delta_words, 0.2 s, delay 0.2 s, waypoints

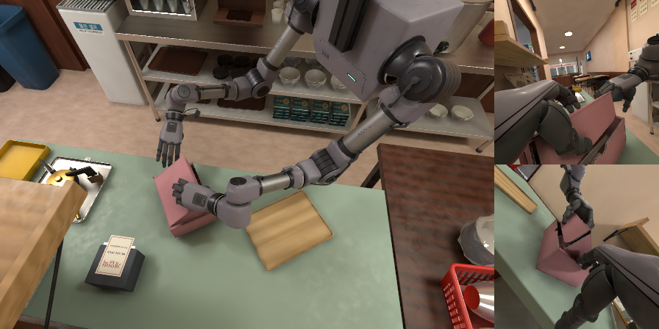R -274 822 584, -19 90 -39, 9 -38 -92, 96, tips 15 -12 123, 26 108 123, 5 106 125, -16 106 122, -40 102 103. L -183 763 424, -35 74 57, 89 46 -5, 56, tips 16 -10 125, 24 -81 125, 5 -82 125, -14 -82 122, -34 -76 109. Base. Camera 885, 0 83 56, 100 0 0

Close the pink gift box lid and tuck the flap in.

R right 1 down 5 away 1 tipaway 1 ccw 1t500501500i500499499m500500500r500500500l500500500 L right 5 down 14 away 1 tipnear 2 tipleft 5 close 2t499498500i500500500m500501500r500501500l500500500 B500500500
